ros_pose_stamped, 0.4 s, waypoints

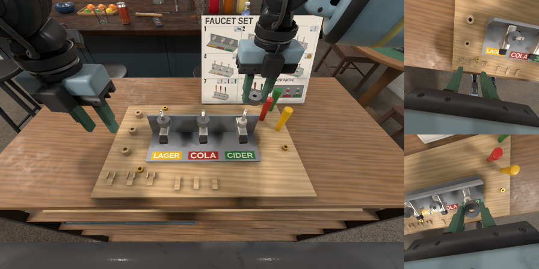R 502 -128 192, 0 0 -100, 1 -100 0, 34. L 407 208 193, 0 -1 -100, -7 -100 1, 40. Base. Head 0 51. Camera 185 0 438, 63 0 -78, 0 -100 0
right_pose: {position: {x: 0.5023, y: -0.1277, z: 0.1915}, orientation: {x: 1.000, y: 0.005, z: 0.000, w: 0.001}}
right_gripper: {position: 0.0339}
left_pose: {position: {x: 0.4074, y: 0.2078, z: 0.1925}, orientation: {x: 0.999, y: -0.036, z: 0.002, w: 0.004}}
left_gripper: {position: 0.0399}
base: {forward: 0.0000, left: 0.0000, turn_left: 0.000}
head: {pan: -0.001, tilt: 0.891}

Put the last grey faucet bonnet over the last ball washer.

right_pose: {position: {x: 0.4968, y: -0.1145, z: 0.1962}, orientation: {x: 0.940, y: 0.341, z: 0.001, w: 0.001}}
right_gripper: {position: 0.0002}
left_pose: {position: {x: 0.4072, y: 0.2077, z: 0.1926}, orientation: {x: 0.999, y: -0.036, z: 0.001, w: 0.004}}
base: {forward: -0.0006, left: -0.0003, turn_left: 0.000}
